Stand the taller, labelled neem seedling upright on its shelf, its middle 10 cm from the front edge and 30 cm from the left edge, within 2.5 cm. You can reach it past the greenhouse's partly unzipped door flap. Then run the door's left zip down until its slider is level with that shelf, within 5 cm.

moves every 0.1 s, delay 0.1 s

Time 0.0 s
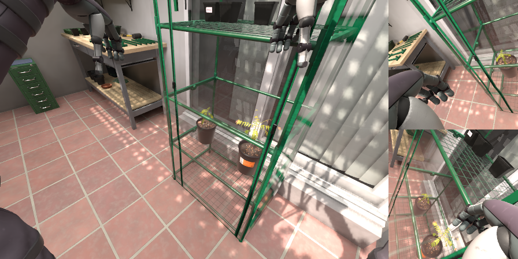C536 R551520348500600500501500600114t515476637i521609641m504609641r487610636l472611618e572536266 L444530368500600500499500400114t515524637i521391641m504391640r487390636l472389618e433537274

R500499499 L500499499
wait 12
R496504497502499502500
R490509496503497504500
R482519493506494509500
R475530492508492514500
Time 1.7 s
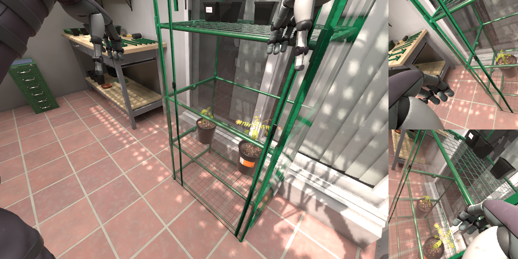C536 R549522347498600502499498600114t515476637i521609641m504609641r487610636l472612618e573536263 L444530368500600500499500400114t515524637i521391641m504391640r487390636l472389618e433537274

R470541491510492521500
R468549492510494527500
R472551494508497533500
R476550496507500536500
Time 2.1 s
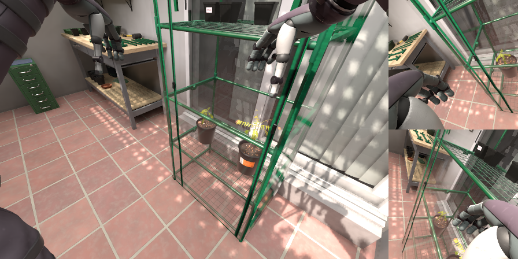C536 R538535346475596510491487599114t515476637i521609641m504609641r487610636l472612618e576536243 L444530368500600500499500400114t515524637i521391641m504391640r487390636l472389618e433537274

R481546499505503537500
R484542501503505537500
R487538503501507537500
R489536505500508536500
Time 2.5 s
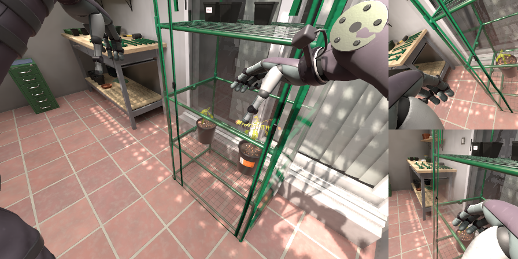C536 R530549346440578515500481598114t515476637i521609641m504609641r487610636l472612618e577540227 L444530368500600500499500400114t515524637i521391641m504391640r487390636l472389618e433537274

R490534506498509535500
R490534508497510535500
R490535510494512534500
R491537512492513533500
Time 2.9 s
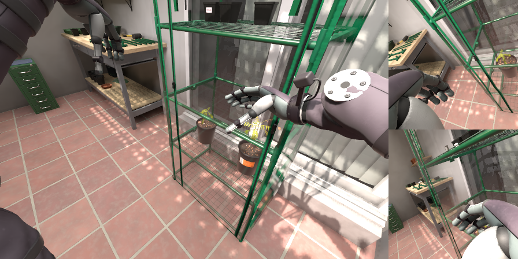C536 R525559349415549521517486598114t515476637i521609641m504609641r487610636l472612618e581543222 L444530368500600500499500400114t515524637i521391641m504391640r487390636l472389618e433537274

R491540513490515532500
R491542514489516530500
R491542513489516526500
R492541513488515521500
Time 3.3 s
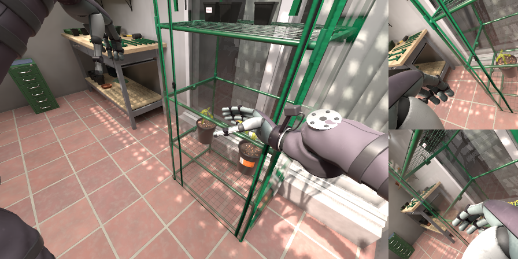C536 R521570354407520532534506594114t515476637i521609641m504609641r487610636l472612618e587545225 L444530368500600500499500400114t515524637i521391641m504391640r487390636l472389618e433537274

R492542512488515518500
R491549513486518517500e523504541
R490557515484522516500e506495547
R490563516483526514500e480482551
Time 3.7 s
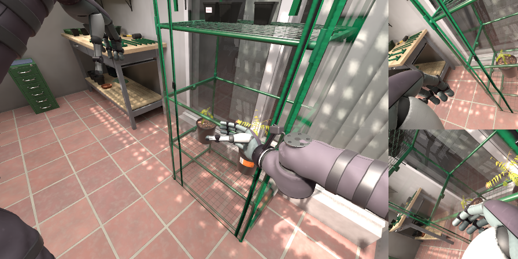C536 R519584359412506547547528584114t515476637i521609641m504610641r487610636l472612618e597547235 L444530368500600500499500400114t515524637i521391641m504391640r487390636l472389618e433537274

R492563515484529510500e456472552
R496562514486531505500
R499559513488532500500
R501555511491533496500
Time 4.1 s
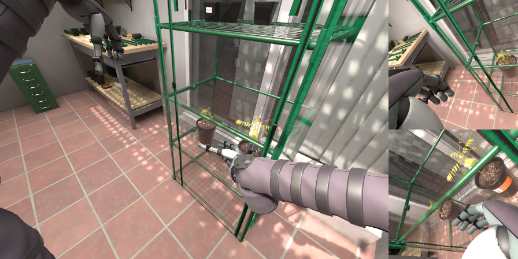C536 R518605366431508572566547559114t515476637i521609641m504610641r487610636l472612618e587540251 L444530368500600500499500400114t515524637i521391641m504391640r487390636l472389618e433537274

R502550509494534492500
R502545507498534489500
R501539504501533486500
R499536501504532484500
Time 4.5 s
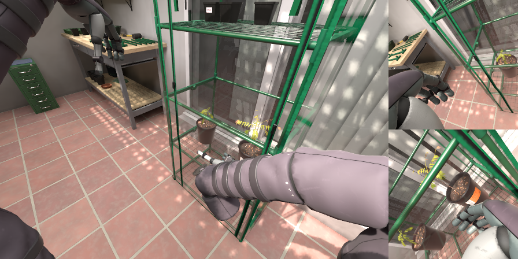C536 R520621370463517591586543527114t515476637i521609641m504610641r487610636l472612618e558534268 L444531368500600500499500400114t515524637i521391641m504391640r487390636l472389618e433537274

R497533498507530482500
R495530496508527482500e405536534
R494526495508523484500
R495519495507517488500
